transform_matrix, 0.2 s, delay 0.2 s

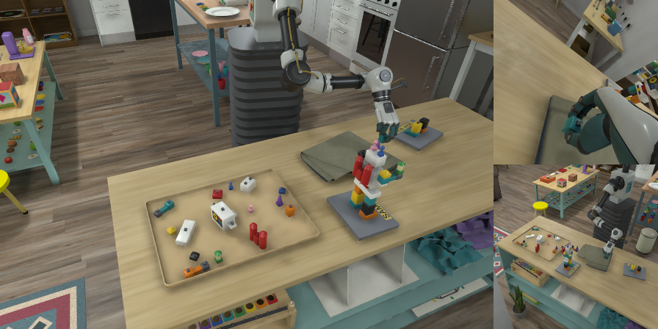R 341 -557 102, -2 3 -100, 13 -99 -4, 19, tips 16 28 124, 24 62 126, 7 64 125, -10 43 56, -22 42 51. Base. Camera -317 -1584 833, 10 78 -62, 99 -13 -1
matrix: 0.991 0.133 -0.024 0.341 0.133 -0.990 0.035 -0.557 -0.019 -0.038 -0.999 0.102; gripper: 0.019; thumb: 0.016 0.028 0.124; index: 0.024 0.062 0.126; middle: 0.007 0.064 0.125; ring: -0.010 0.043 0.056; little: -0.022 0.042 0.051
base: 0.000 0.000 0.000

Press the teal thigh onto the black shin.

matrix: 0.991 0.133 -0.021 0.341 0.133 -0.990 0.036 -0.557 -0.016 -0.038 -0.999 0.102; gripper: 0.005; thumb: 0.018 0.051 0.117; index: 0.022 0.049 0.122; middle: 0.006 0.054 0.121
base: 0.016 0.017 0.096
